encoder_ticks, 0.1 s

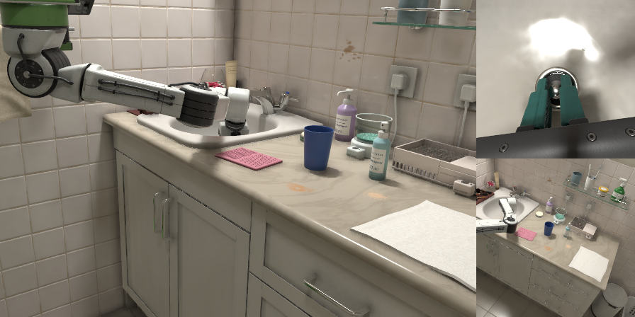R joints 39 79 -95 90 85 -62 164, 953 73 724, 16 36 -92, 91 -41 0, 16. Torso joints 250. Camera 41 -1123 1204, 59 74 -31, 79 -61 4
2494,2942,965,3069,3012,1338,3918,16,250

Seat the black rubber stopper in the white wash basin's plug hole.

2493,2941,963,3068,3011,1338,3917,29,250
